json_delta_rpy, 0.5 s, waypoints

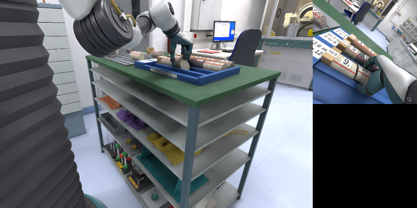R 491 -461 926, 9 -4 -100, 79 -60 9, 54, tips 15 13 124, 24 82 125, 6 82 126, -10 41 61, -22 40 55. Base. Camera -276 -538 1060, 89 21 -41, 23 -97 1

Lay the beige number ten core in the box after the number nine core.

{"arm": {"position": {"x": 20.7, "y": 25.5, "z": 47.6}, "grip": 0.53, "thumb": {"thumb_x": 0.0, "thumb_y": 0.5, "thumb_z": 0.0}, "index": {"index_x": -0.4, "index_y": -1.3, "index_z": 0.3}, "middle": {"middle_x": 1.0, "middle_y": -2.0, "middle_z": 0.0}, "ring": {"ring_x": 0.0, "ring_y": -0.5, "ring_z": 4.0}, "little": {"little_x": 0.0, "little_y": -0.5, "little_z": 2.7}}, "base": {"forward": 0.3, "left": 0.0, "turn_left": 0.0}}
